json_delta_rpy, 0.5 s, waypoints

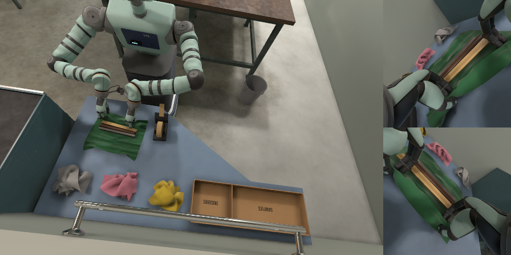R 536 -123 11, 1 0 -100, 99 -13 1, 14, tips 13 28 102, 18 54 104, 4 56 104. L 561 24 12, -1 -1 -100, -100 8 0, 14, tips 13 -26 104, 18 -53 105, 3 -53 105. Base. Camera 961 297 875, -44 5 -90, -12 99 11

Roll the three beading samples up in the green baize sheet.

{"right": {"position": {"x": 2.8, "y": 0.1, "z": -2.1}, "rotation": {"roll": -0.3, "pitch": 0.3, "yaw": -0.4}, "grip": 0.01, "thumb": {"thumb_x": 0.2, "thumb_y": 7.3, "thumb_z": -1.8}, "index": {"index_x": 0.0, "index_y": -6.5, "index_z": -1.1}, "middle": {"middle_x": 0.0, "middle_y": -6.1, "middle_z": -0.2}}, "left": {"position": {"x": -5.1, "y": -0.5, "z": -2.0}, "rotation": {"roll": 0.3, "pitch": -0.1, "yaw": 0.1}, "grip": 0.00, "thumb": {"thumb_x": 1.7, "thumb_y": -15.1, "thumb_z": -4.3}, "index": {"index_x": -1.0, "index_y": 8.2, "index_z": -2.2}, "middle": {"middle_x": 0.0, "middle_y": 4.1, "middle_z": -1.4}}}
